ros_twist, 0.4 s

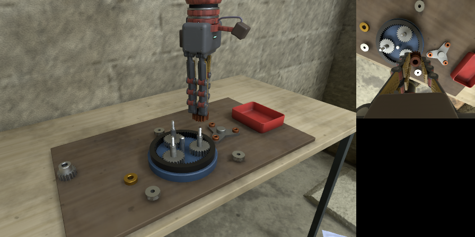R 541 -156 146, 1 0 -100, -2 -100 0, 24. Base. Camera 349 308 367, 43 -78 -46, -88 -47 -3

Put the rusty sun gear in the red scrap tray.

twist: {linear: {x: -0.099, y: -0.221, z: -0.022}, angular: {x: 0.00, y: 0.00, z: 0.00}}
gripper: {position: 0.019}
cmd_vel: {linear: {x: 0.000, y: 0.000}, angular: {z: 0.000}}
